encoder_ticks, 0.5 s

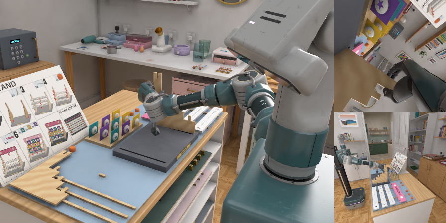R joints 100 66 -123 80 0 -65 21, 615 -632 181, 0 -100 0, 100 0 -5, 29, tips 16 27 124, 23 71 125, 6 71 125, -10 43 56, -22 42 51. Torso joints 623. Base. Camera 36 422 624, 41 -82 -40, -88 -47 4
3190,2802,653,2957,2044,1307,2291,29,16,27,124,23,71,125,6,71,125,-10,43,56,-22,42,51,623,0,0,2048

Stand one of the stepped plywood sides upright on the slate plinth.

3175,2791,657,2942,2028,1303,2322,14,18,61,110,21,51,119,5,53,118,-10,42,56,-21,41,52,623,0,0,2048
